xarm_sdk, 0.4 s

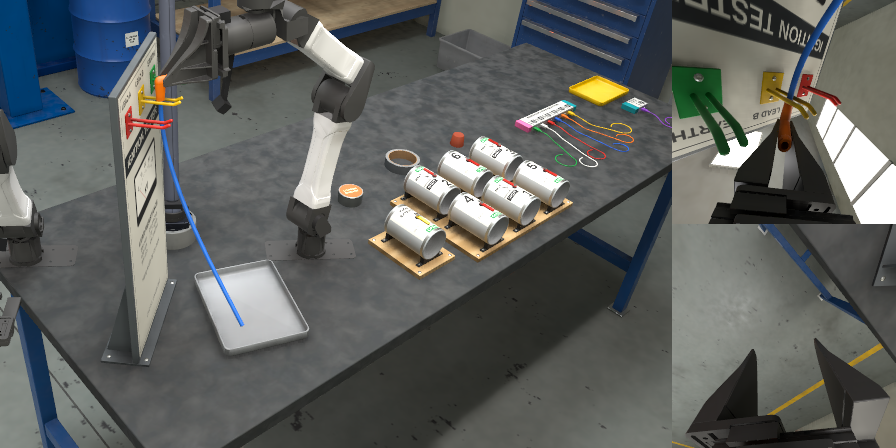R 398 -293 117, -1 0 -100, 2 100 0, 75. L 269 10 511, 55 -83 -2, 83 55 1, 13. Camera 1363 51 1041, -79 18 -59, 16 98 9
right.set_servo_cartesian([398.4, -293.3, 117.0, 179.9, -0.4, 178.7])
right.set_gripper_position(850)
left.set_servo_cartesian([269.2, 9.7, 511.2, 159.9, 88.7, 103.4])
left.set_gripper_position(142)

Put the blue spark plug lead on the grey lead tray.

left.set_servo_cartesian([268.6, 13.7, 522.1, 150.2, 89.0, 94.1])
left.set_gripper_position(6)
